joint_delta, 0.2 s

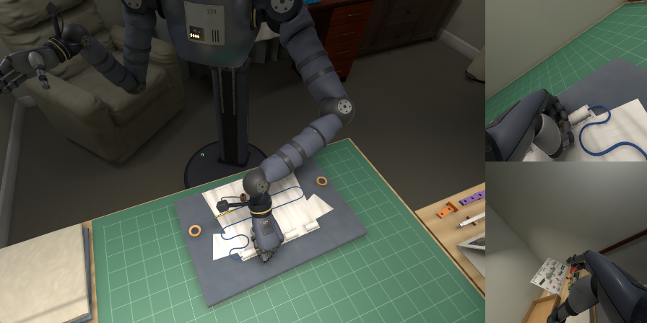R joints 8 16 20 142 11 -68 85, 511 -337 401, 89 41 -19, 43 -89 12, 96, tips 15 -12 123, 21 106 124, 4 106 125, -13 107 122, -28 104 102. L joints 47 42 -67 83 23 -68 90, 615 297 18, 6 -8 -99, -78 -62 0, 0, tips 18 -36 107, 19 -53 108, 6 -43 74, -9 -40 66, -21 -39 59. Torso joints 735. Base. Camera 906 328 817, -59 -16 -79, -26 97 0

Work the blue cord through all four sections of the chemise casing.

R500500499499500500500500 L500496499494498502500500t500499500i500502500m500500500r500500500l500500499 B500500500
